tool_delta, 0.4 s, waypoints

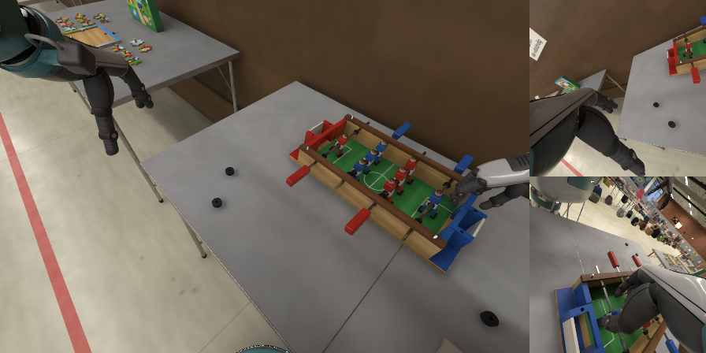R 429 417 271, 0 100 1, -98 0 22, 27, tips 15 18 124, 15 76 125, 6 43 74. L -214 237 306, 0 100 -3, -8 -3 -100, 96, tips 15 12 123, 21 -106 124, 4 -106 125. Base. Camera 556, 0 77 63, 100 0 0

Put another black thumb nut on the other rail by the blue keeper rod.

R517512516500501470501t500500500i500499500m500500500 L500500500 B500500500
